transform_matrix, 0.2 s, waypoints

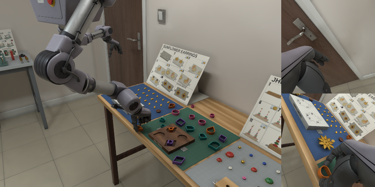R 131 -247 19, 0 0 -100, 96 28 0, 17, tips 15 24 124, 22 68 126, 5 43 74, -11 40 66, -27 38 60. L 593 425 159, 0 0 -100, -100 0 0, 96, tips 15 12 123, 26 -105 124, 5 -106 125, -16 -106 122, -40 -102 103. Base. Camera -482 -837 614, 66 61 -44, 67 -74 -3
right matrix: -0.278 0.961 0.001 0.131 0.961 0.278 -0.004 -0.247 -0.004 0.000 -1.000 0.019; gripper: 0.017; thumb: 0.015 0.024 0.124; index: 0.022 0.068 0.126; middle: 0.005 0.043 0.074; ring: -0.011 0.040 0.066; little: -0.027 0.038 0.060
left matrix: 0.000 -1.000 0.000 0.593 -1.000 0.000 0.000 0.425 0.000 0.000 -1.000 0.159; gripper: 0.096; thumb: 0.015 0.012 0.123; index: 0.026 -0.105 0.124; middle: 0.005 -0.106 0.125; ring: -0.016 -0.106 0.122; little: -0.040 -0.102 0.103
base: 0.000 0.000 0.000

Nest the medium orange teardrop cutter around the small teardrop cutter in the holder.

right gripper: 0.010; thumb: 0.015 0.029 0.124; index: 0.021 0.062 0.126; ring: -0.011 0.040 0.065; little: -0.027 0.038 0.059
left matrix: 0.000 -1.000 0.000 0.593 -1.000 0.000 0.000 0.424 0.000 0.000 -1.000 0.159
